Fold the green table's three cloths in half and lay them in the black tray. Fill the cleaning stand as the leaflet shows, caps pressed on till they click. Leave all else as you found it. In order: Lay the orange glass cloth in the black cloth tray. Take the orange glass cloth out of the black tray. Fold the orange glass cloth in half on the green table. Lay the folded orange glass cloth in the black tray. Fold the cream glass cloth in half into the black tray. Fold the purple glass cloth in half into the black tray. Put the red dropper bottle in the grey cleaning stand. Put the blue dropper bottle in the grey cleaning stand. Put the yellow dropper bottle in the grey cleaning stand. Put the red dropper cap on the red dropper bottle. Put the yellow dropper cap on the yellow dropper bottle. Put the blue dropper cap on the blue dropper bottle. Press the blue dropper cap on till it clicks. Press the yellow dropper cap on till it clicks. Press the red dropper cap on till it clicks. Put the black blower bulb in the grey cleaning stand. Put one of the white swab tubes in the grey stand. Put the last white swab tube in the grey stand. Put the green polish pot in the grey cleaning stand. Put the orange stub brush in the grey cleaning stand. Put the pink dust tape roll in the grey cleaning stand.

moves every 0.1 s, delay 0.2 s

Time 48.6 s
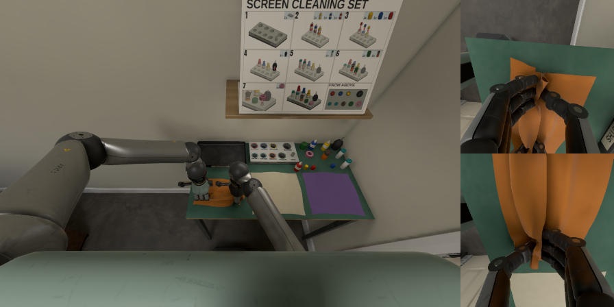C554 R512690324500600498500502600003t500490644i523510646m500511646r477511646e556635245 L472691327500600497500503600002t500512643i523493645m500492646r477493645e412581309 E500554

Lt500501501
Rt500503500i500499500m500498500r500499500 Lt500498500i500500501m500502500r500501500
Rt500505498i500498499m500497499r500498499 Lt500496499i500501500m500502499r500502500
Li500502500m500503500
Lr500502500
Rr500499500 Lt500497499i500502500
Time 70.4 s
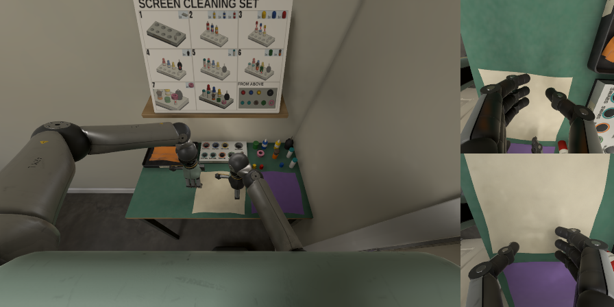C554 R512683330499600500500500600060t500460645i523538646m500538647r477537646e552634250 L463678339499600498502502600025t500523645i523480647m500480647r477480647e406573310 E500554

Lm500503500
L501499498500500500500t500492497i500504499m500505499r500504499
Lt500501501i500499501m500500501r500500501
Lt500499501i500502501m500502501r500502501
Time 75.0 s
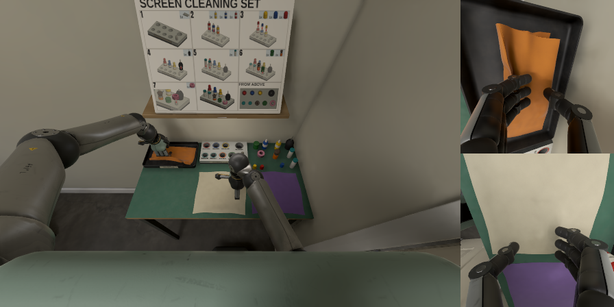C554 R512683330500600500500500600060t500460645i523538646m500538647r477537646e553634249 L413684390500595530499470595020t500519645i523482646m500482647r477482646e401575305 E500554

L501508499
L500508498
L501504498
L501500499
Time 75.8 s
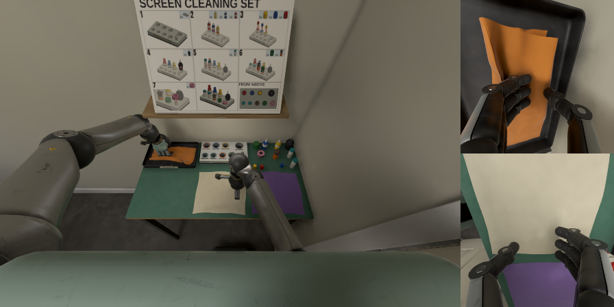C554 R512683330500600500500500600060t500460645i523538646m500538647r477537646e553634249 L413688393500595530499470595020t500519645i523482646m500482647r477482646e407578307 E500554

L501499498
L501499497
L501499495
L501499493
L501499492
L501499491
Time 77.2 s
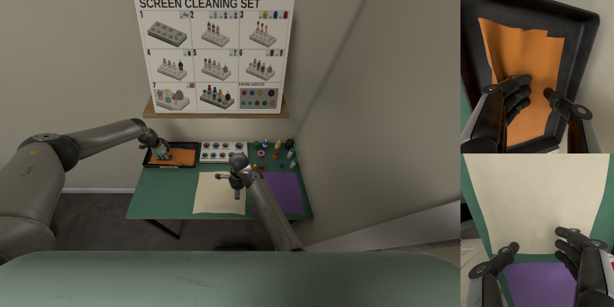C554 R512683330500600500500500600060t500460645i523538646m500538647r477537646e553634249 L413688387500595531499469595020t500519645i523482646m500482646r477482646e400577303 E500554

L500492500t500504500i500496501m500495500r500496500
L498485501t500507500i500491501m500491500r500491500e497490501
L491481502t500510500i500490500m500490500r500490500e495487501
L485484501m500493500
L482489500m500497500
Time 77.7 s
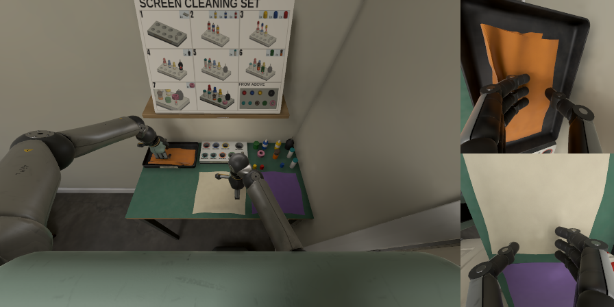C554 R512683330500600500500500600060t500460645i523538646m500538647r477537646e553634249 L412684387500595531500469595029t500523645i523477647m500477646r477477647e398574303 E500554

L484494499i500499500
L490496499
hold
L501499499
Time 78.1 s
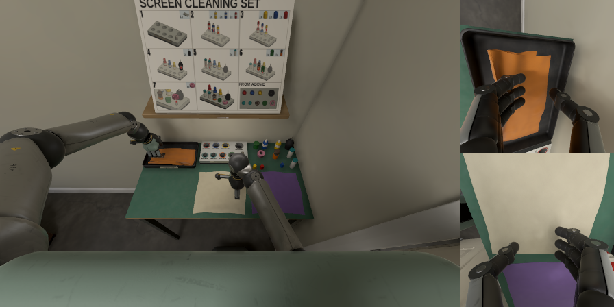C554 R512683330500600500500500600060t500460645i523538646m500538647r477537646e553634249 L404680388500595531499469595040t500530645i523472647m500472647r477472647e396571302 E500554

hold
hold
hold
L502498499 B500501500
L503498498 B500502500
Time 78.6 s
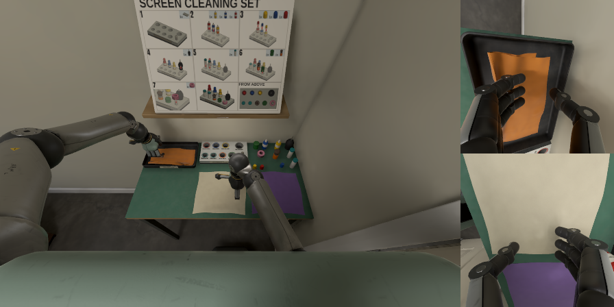C554 R512683330500600500500500600060t500460645i523538646m500538647r477537646e553634249 L404680388500595531499469595040t500530645i523472647m500472647r477472647e395571302 E500554

L504499498 B500503500
L504499498 B501504500
L506499498 B501504500
L506498499 B501505500
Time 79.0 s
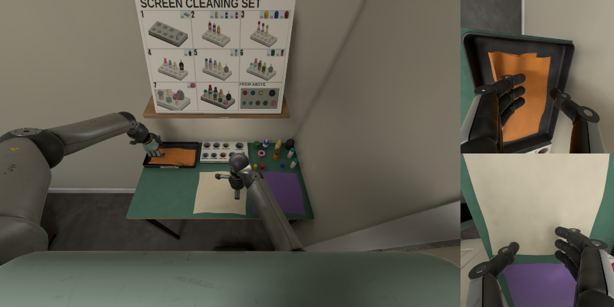C554 R512683330500600500500500600060t500460645i523538646m500538647r477537646e553634249 L405680388500595531499469595040t500530645i523472647m500472647r477472647e395571302 E500554

L507498498 B501506500
L508498498 B501507500
L508499497 B501507500
L508499497 B501508500
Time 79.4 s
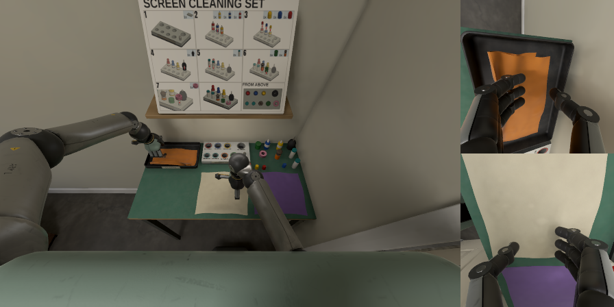C554 R512683330500600500500500600060t500460645i523538646m500538647r477537646e553634249 L407680387500595531499469595040t500530645i523472647m500472647r477472647e396571302 E500554

L509499498 B501509500
L511498498 B502509500
L511498497 B502510500
L511499497 B502511500
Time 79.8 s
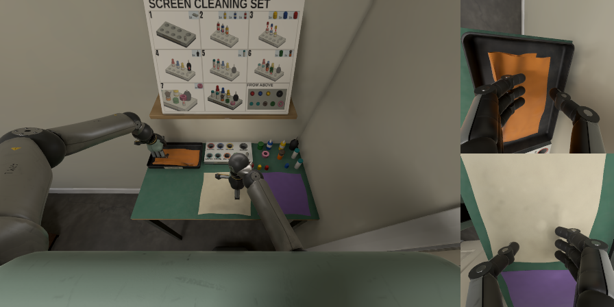C554 R512683330500600500500500600060t500460645i523538646m500538647r477537646e553634249 L411680387500595531499469595040t500530645i523472647m500472647r477472647e396571302 E500554

L512499497 B502511500
L513499496 B502511500
L513498497 B502512500
L514499497 B502513500
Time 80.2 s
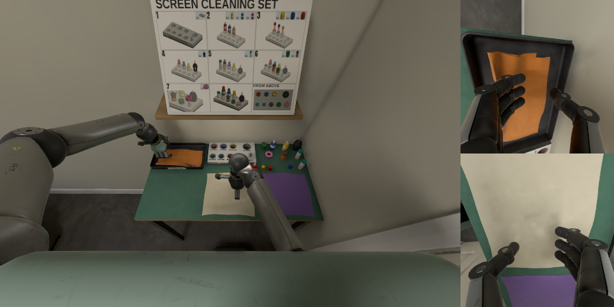C554 R512683330500600500500500600060t500460645i523538646m500538647r477537646e554634249 L416680386500595531499469595040t500530645i523472647m500472647r477472647e397571303 E500554

L514499497 B502514500
L514499496 B502514500
L515498496 B502514500
L516498496 B502515500
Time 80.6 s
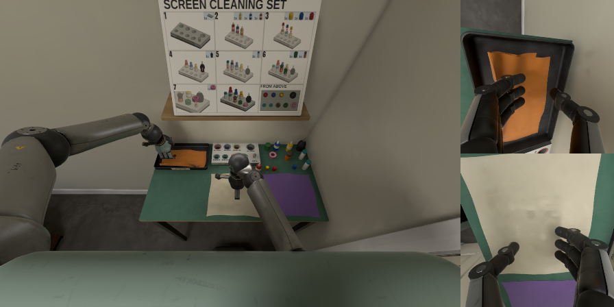C554 R512683330500600500500500600060t500460645i523538646m500538647r477537646e554634249 L421680385500595531499469595040t500530645i523472647m500472647r477472647e398571303 E500554

L516499497 B503515500
L516499496 B503516500
L516499497 B503516500
L516499497 B502516500
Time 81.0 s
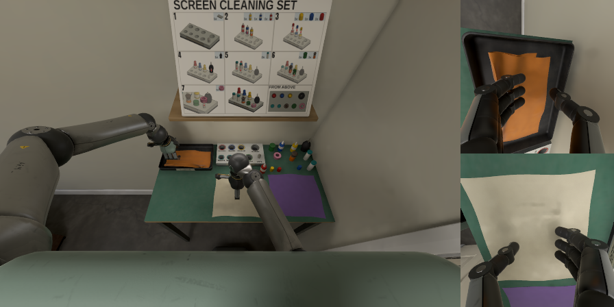C554 R512683330500600500500500600060t500460645i523538646m500538647r477537646e554634249 L428680384500595531499469595040t500530645i523472647m500472647r477472647e400572304 E500554

L517499496 B502516500
L517498495 B503516500
L518498495 B503517500
L518500497 B503517500
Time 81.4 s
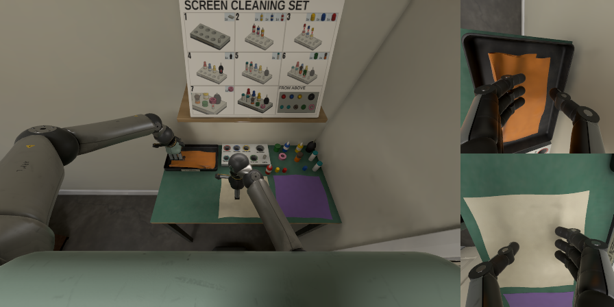C554 R512683330500600500500500600060t500460645i523538646m500538647r477537646e554634249 L435680383500595531499469595040t500530645i523472647m500472647r477472647e402573305 E500554

L517500497 B503517500
L517499496 B503517501
L518498495 B503517500
L517498496 B503517500
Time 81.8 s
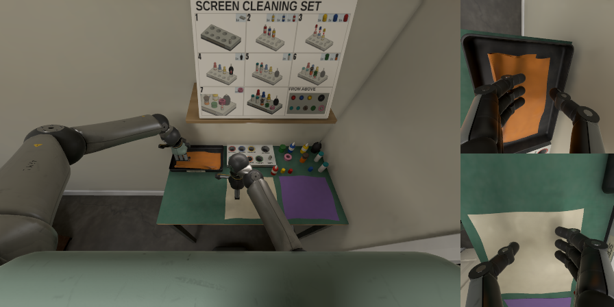C554 R512683330500600500500500600060t500460645i523538646m500538647r477537646e554634249 L442680382500595531499469595040t500530645i523472647m500472647r477472647e405573307 E500554

L517499497 B502517500
L518499496 B502517500
L517499495 B503516500
L517499496e512500506 B503516500
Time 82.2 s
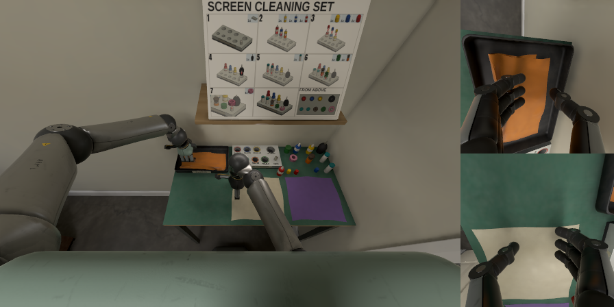C554 R512683330500600500500500600060t500460645i523538646m500538647r477537646e554634249 L450680380500595531500469595040t500530645i523472647m500472647r477472647e408574308 E500554

L517499497 B503516500
L516498497 B503516500
L516499496 B503516500
L516499496 B502515500
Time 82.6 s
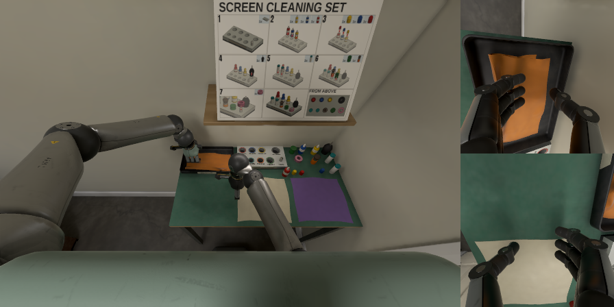C554 R512683330500600500500500600060t500460645i523538646m500538647r477537646e554634249 L457680379500595531499469595040t500530645i523472647m500472647r477472647e411574310 E500554

L515499496 B502515500
L515498496 B502515500
L515498497 B502514500
L514499498 B502514501
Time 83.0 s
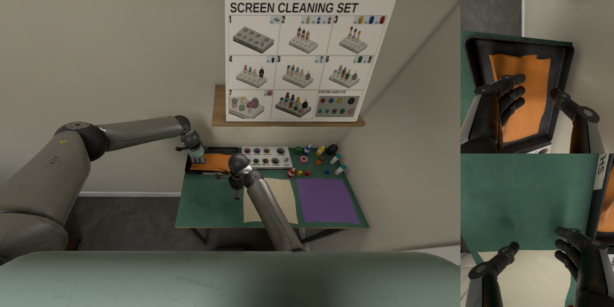C554 R512683330500600500500500600060t500460645i523538646m500538647r477537646e554634249 L464680378500595531500469595040t500530645i523472647m500472647r477472647e415575312 E500554

L514499497 B503514501
L512499497 B503513500
L513499497 B502512500
L513499497 B501511500
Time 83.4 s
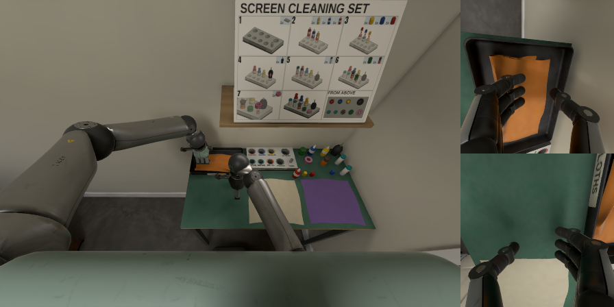C554 R512683330500600500500500600060t500460645i523538646m500538647r477537646e554634249 L470680377500595531499469595040t500530645i523472647m500472647r477472647e419576313 E500554

L511499496 B502511500
L511498497 B502511500
L510499498 B502510500
L509500498 B501509500
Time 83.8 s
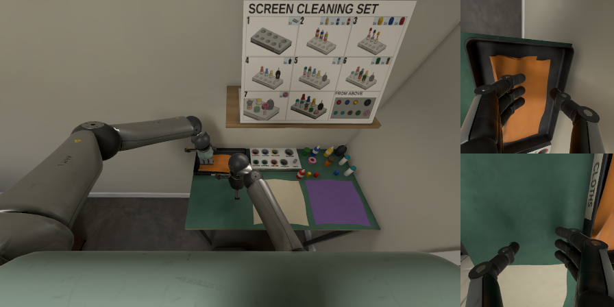C554 R512683330500600500500500600060t500460645i523538646m500538647r477537646e553634249 L474680376500595531500469595040t500530645i523472647m500472647r477472647e422577314 E500554

L509499498 B501509500
L509498497 B501508500
L507498497 B501507500
L507499498 B501506500
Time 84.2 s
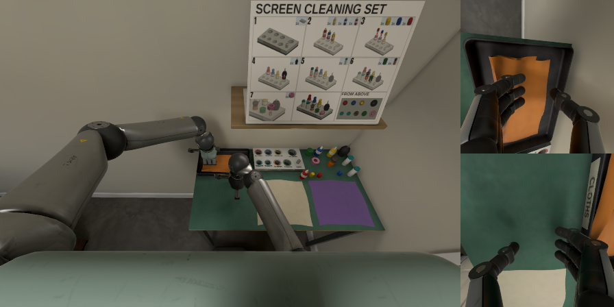C554 R512683330500600500500500600060t500460645i523538646m500538647r477537646e553634249 L479680376500595531499469595040t500530645i523472647m500472647r477472647e425578314 E500554

L506499499 B501506500
L506499498 B501505500
L505499498 B501504500
L504499498 B501503500
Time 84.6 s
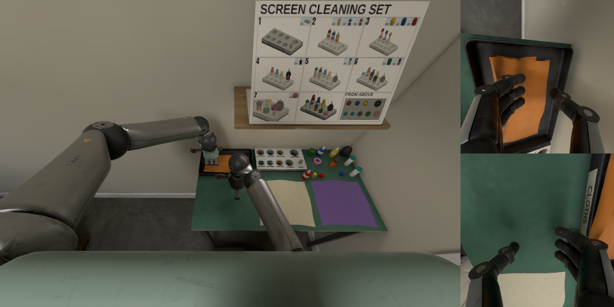C554 R512683330500600500500500600060t500460645i523538646m500538647r477537646e553634249 L481680375500595531499469595040t500530645i523472647m500472647r477472647e426578315 E500554

L503499498 B501503500
hold
L501499499
L501499499
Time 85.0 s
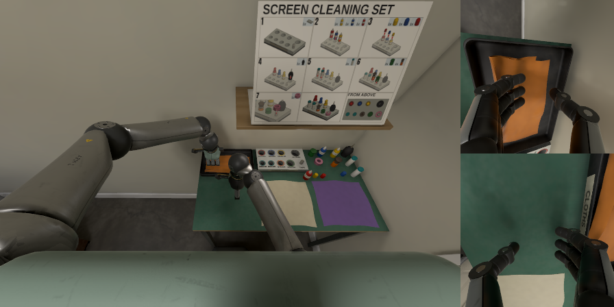C554 R512683330500600500500500600060t500460645i523538646m500538647r477537646e553634249 L482680375500595531499469595040t500530645i523472647m500472647r477472647e427578315 E500554

hold
hold
hold
hold
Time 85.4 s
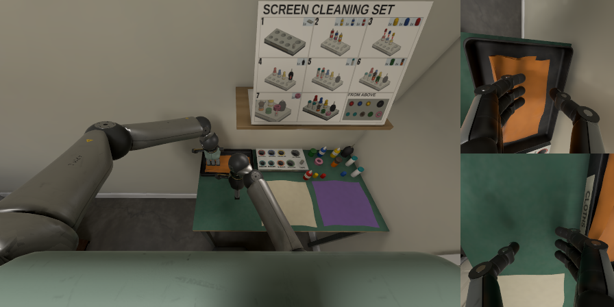C554 R512683330500600500500500600060t500460645i523538646m500538647r477537646e553634249 L483680375500595531500469595040t500530645i523472647m500472647r477472647e427578315 E500554

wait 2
Re504500503
R501498503t500504500i500497500m500496500r500497500 L499499499499500500500t500499500
R503495510t500507500i500493500m500493500r500493500 L497499500497500500500t500495499i500503500m500502500r500502500
R504492518t500510500i500490500m500490500r500490500 L495499501496500500500t500498500i500502500m500501500r500501500
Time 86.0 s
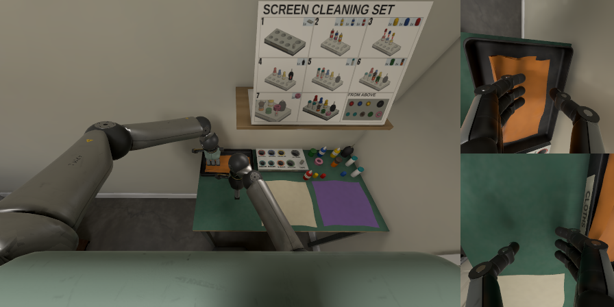C554 R512683330500600500500500600060t500460645i523538646m500538647r477537646e553634249 L483680375500595530500470595040t500530645i523472647m500472647r477472647e427578315 E500554

R504491525t500501500i500499500m500499500r500499500 L493499502494500500500t500497500m500501500r500502500
R504491530t500509498i500496499m500495499r500496499 L493500503493500500500t500492498i500504499m500504499r500505499
R504494531t500501500i500499500m500498500r500499500 L493500502493500501500t500499500i500501500m500502500r500502500
R504496532500500499500t500505500i500495500m500495500r500495500 L494500501492500501500t500501500m500501500
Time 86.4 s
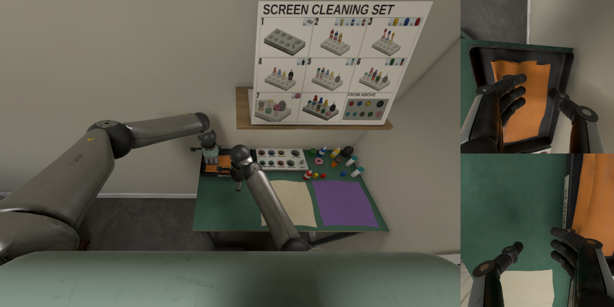C554 R513680339499600500500500600047t500467645i523531646m500531647r477531647e552633256 L480680376500597523499477597036t500527645i523474647m500473646r477473647e429578316 E500554

R503498533499500500500t500503501 L495499502492500500500
R503499535t500505500i500498500r500498500 L496500502493500500500i500499500r500499500
R502500536500500500500t500517495i500492498m500491498r500492498 L496501501493500500500
R502500534t500501500i500500501m500499500r500500501 L496503500492500501500
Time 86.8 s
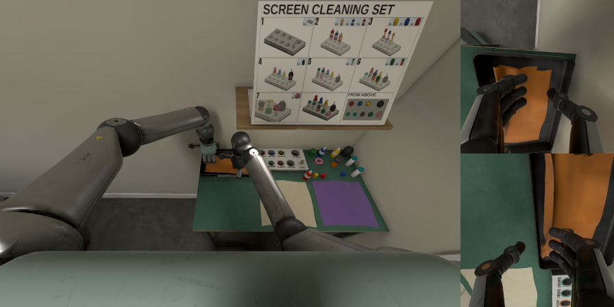C554 R514679354500600498500502600038t500471645i523527646m500527647r477527646e549628269 L477681377500599511499489599033t500526645i523475647m500475646r477475646e434577317 E500554

R502500532500500500500i500500501r500500501 L498505501492500501500
R502501526i500502501r500502501 L499511496493500500500e546507496
R501502519500500500500 L499515493494499500500e544506494
R500504514 L498508498496500500500e541508492
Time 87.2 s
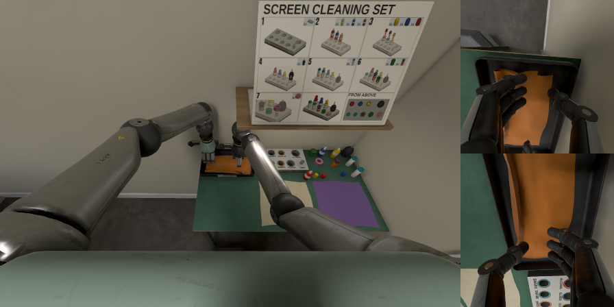C554 R515680369500600498500502600031t500476644i523526647m500524646r477525647e547619283 L476684377500600499499501600034t500526645i523474647m500475646r477474646e447578317 E500554

R500510509 L499500503e532510491
R501520505 L500503499e519511492
R500521502 L500507496e508509494
R500515500 L499506496e504507496
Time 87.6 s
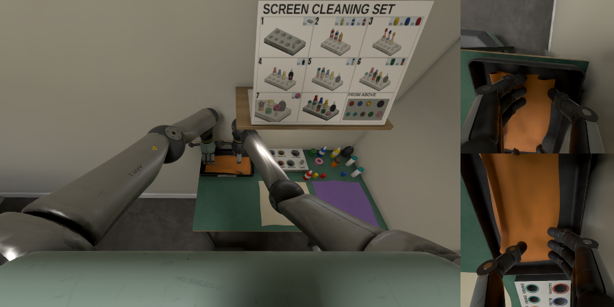C554 R515684375500600497500503600034t500473645i523526647m500525646r477525647e545613291 L476687377500600494499506600034t500526645i523474647m500475646r477474646e463581314 E500554

R500507499 L499503495e502505498
L499503494499501500500t500503501e500504499
hold
hold
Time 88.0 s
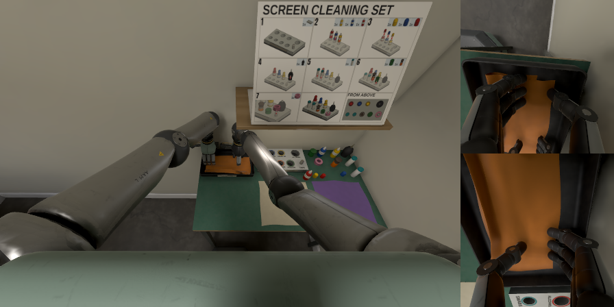C554 R515689377500600498500502600034t500473645i523525646m500525646r477525646e545610295 L476689378500600495499505600033t500525644i523474647m500475646r477474646e465583313 E500554

R501503497 L499503494i500501500e497500501
R501503496t500504500i500497500m500497500r500497500 L499503493t500499501i500504500m500503500r500504500e494497502
R500502494t500507500i500493500m500493500r500493500 L499503491499499500500t500495501i500508500m500507500r500507500
R500502493t500510500i500490500m500491500r500491500 L499503490t500492501i500505500m500510500r500510500
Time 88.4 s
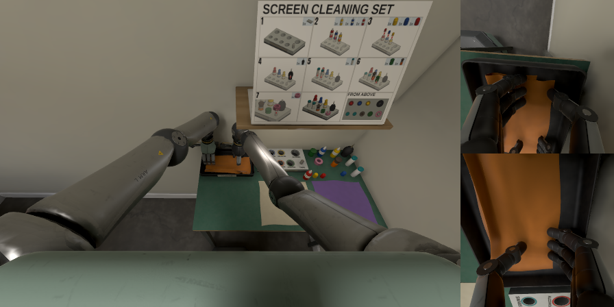C554 R515689377500600499500501600033t500473645i523525646m500524646r477525646e545611294 L476689379500600495500505600032t500525644i523475647m500475646r477474646e464583314 E500554

R501502493t500511497i500496499m500495499r500495499 L499503489t500497501i500505500m500504500r500505500
R501502493t500522491i500490497m500490497r500489497 L499502488t500497501i500505500m500504500r500505500
R501501494t500528485i500486495m500485495r500485495 L499502489t500501501i500501500m500500501r500501500
R501500494t500521489i500488496m500488496r500488496 L498502489t500490497i500505498m500506498r500506498
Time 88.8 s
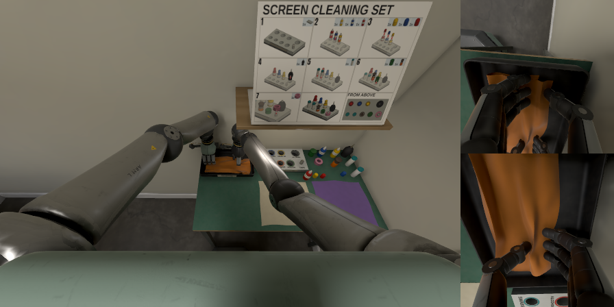C554 R515689375500600498500502600015t500483644i523517645m500517645r477517645e546612293 L476689377500600495499505600019t500519644i523481647m500482646r477483646e461580315 E500554

R501499494t500510496i500493498m500492498r500493498 L498502489t500480492i500510496m500512496r500511496
R501499495t500504500i500499501m500492498r500499501 L499502490t500478490i500512496m500513495r500512496
R501499496t500498503i500502502m500494499r500503502 L500500492t500486494m500509498
R501500496t500495504i500503503m500495500r500504503 L499498495t500496499i500503500m500504500r500503500
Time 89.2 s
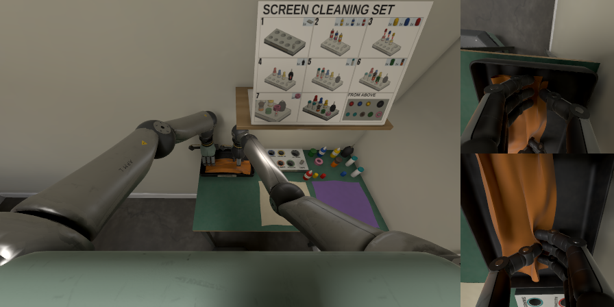C554 R515689373500600498500502600000t500499637i523505642m500513645r477504642e546614290 L476690374500600494499506600000t500508640i523489644m500490644r477490644e456578316 E500554

Rt500494504i500503502r500504502 Lt500502502i500499501m500503500r500499501
Rt500494504i500503502m500497500r500503502 Lt500504503i500497502m500502500r500497502
Rt500495503 Lt500505503i500497502m500501500r500497502
Rt500496502i500502501r500502501 Lt500505503i500497502m500500501r500497502
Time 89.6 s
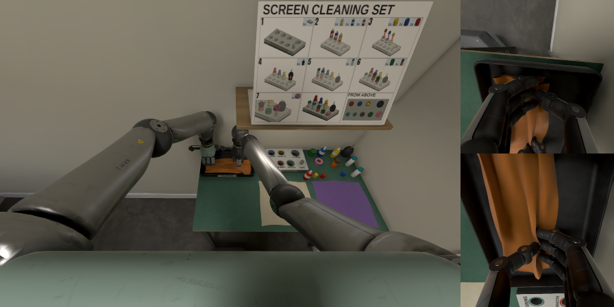C554 R515689372500600498500502600000t500495641i523508645m500511646r477508644e546615289 L476690373500600494499506600000t500505640i523494643m500491645r477495643e455578317 E500554

Rt500497502 Lt500505503
Rt500497501r500502501 Li500498501r500498501
Ri500502501m500501501 Lt500504502m500499501
Rt500498501
Lt500504502r500499501
Rt500500501i500501501m500500501r500501501
Rt500503499i500499500m500498500r500499500 Lt500504502
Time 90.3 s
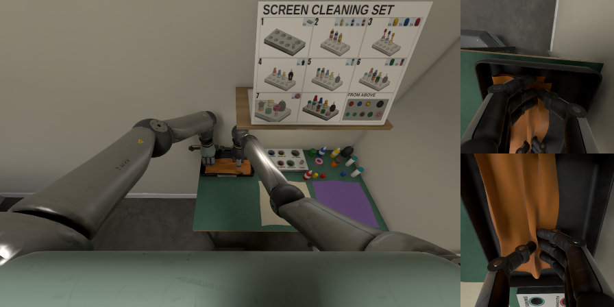C554 R515689372500600498500502600003t500489644i523510646m500510646r477509646e546615290 L476689374500600494499506600000t500509643i523490646m500492646r477491646e455577317 E500554

Rt500505498i500498500m500497499r500498500
Rt500505498
hold
Rt500504499i500499500r500499500
hold
Ri500499500m500497500r500499500
hold
Rt500504498i500499500m500496499r500499500
hold
R500500498
R500498498 L500499497501500500500
R501494498 L500496497502500500500
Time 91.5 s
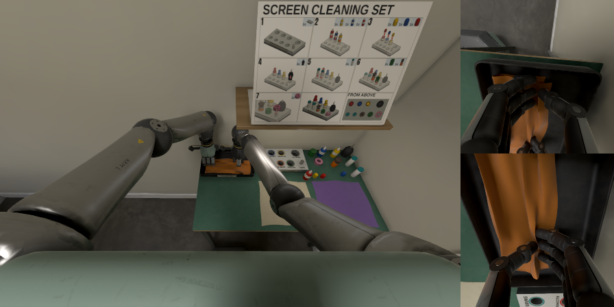C554 R515689372500600498500502600000t500492644i523507645m500509646r477506645e546615290 L476689374500600494499506600000t500509643i523490646m500491646r477491646e455577317 E500554

R501490498 L499493497503500500500
R500488497 L499490497503501500500
R500488496502500500500 L499489497503501500500
R500489496504500500500 L500489497503500500500t500504501i500496501m500495501r500494501
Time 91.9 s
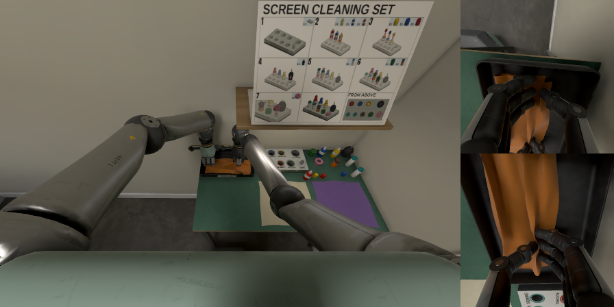C554 R515687371500600498500502600000t500493643i523507645m500510646r477506645e546616288 L476688373500600496499504600003t500512644i523490646m500491646r477491646e449575318 E500554

R501490496504500500500 L501489498t500505501i500495501m500494501e492498500
R500490496504500500500 L501490497m500495500r500495500
R500491495504500500500 L500492495i500498500
R500492494504500500500 L500491495t500501500
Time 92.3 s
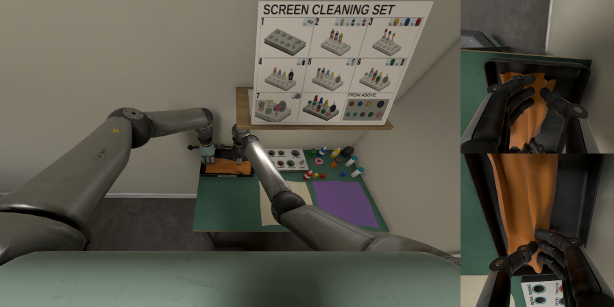C554 R515683370500600502500498600000t500493643i523507645m500510646r477506645e548619284 L476683373500600500500500600009t500514645i523487646m500488647r477487647e442571319 E500554

R500494495503500500500 L500493495
R500496496502500500500 L500495496
L500497498
hold
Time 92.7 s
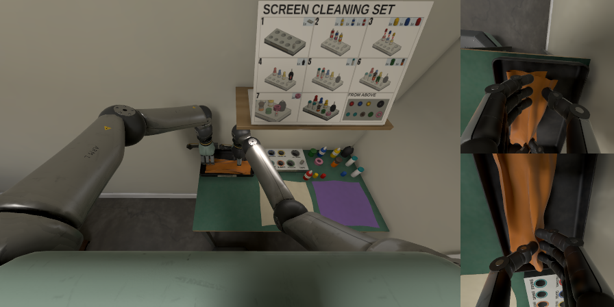C554 R515679369500600508500492600000t500493643i523507645m500510647r477506645e549622280 L476681371500600500500500600014t500516645i523485647m500485646r477485647e439569319 E500554

hold
L500499498
hold
hold
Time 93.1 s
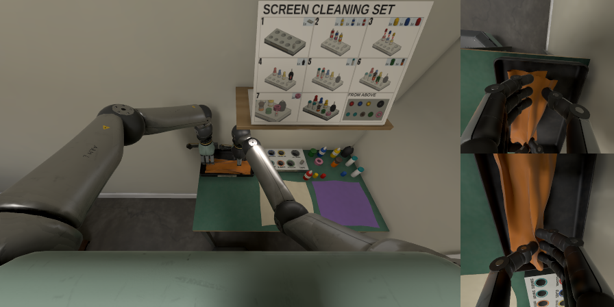C554 R515679369500600509500491600000t500493643i523507645m500510647r477506645e550623279 L476680371500600500500500600014t500516645i523485647m500485646r477485647e439569319 E500554

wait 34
Rt500503499
hold
hold
hold
hold
hold
hold
hold
hold
hold
hold
hold
hold
hold
Ri500499500
hold
Rr500499500
Rt500503499
hold
hold
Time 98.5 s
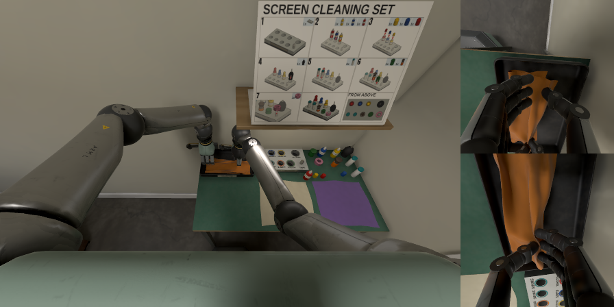C554 R515679369500600508500492600000t500493643i523506645m500510647r477506645e550623279 L476680371500600500500500600014t500516645i523485647m500485646r477485647e439569319 E500554

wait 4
Rm500494498
hold
hold
hold
Re503496508
hold
Re503493511
Re503492513
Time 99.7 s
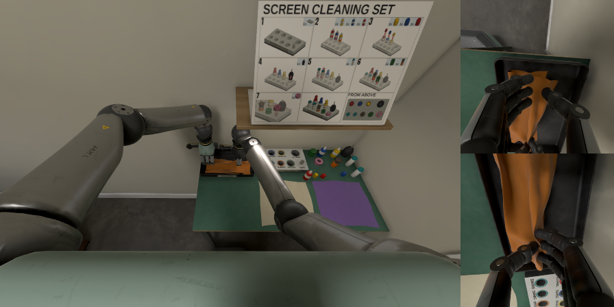C554 R515679369500600509500491600000t500494643i523506645m500510647r477505645e550622280 L476680371500600500500500600014t500516645i523485647m500485646r477485647e439569320 E500554

Re503492514
Re503491514
Re504490514
Re505488516
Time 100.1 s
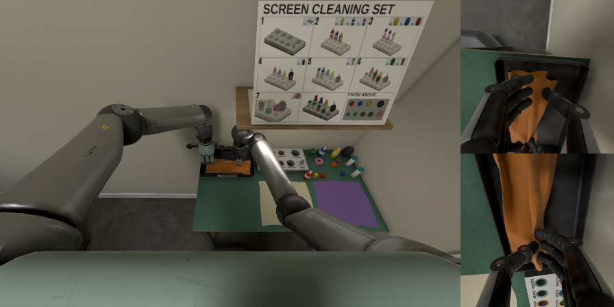C554 R515679369500600509500491600000t500494643i523506645m500510647r477505645e552620284 L476680371500600500500500600014t500516645i523485647m500485646r477485647e439569319 E500554

R501499499e506488517
Re507487518
Re507486518
Rt500503499e508484518
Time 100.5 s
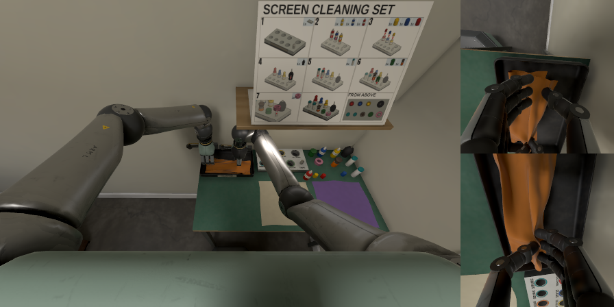C554 R515679369500600509500491600000t500494643i523506645m500510647r477505645e554616289 L476680371500600500500500600014t500516645i523485647m500485646r477485647e439569319 E500554

Re509483519
Re509483519
Re509483517
Re509482516
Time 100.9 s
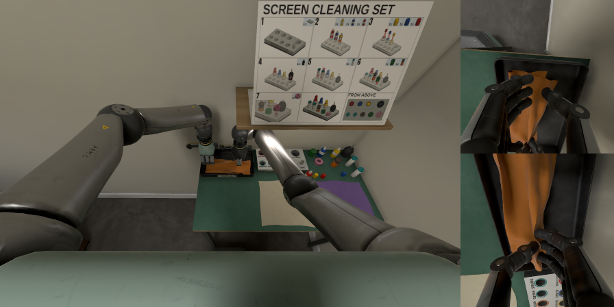C554 R515679369500600509500491600000t500494643i523506645m500510647r477505645e557611296 L476680371500600500500500600014t500516645i523485647m500485646r477485647e439569319 E500554

Re508481516
Re507482515
Re506482514
Re505482513
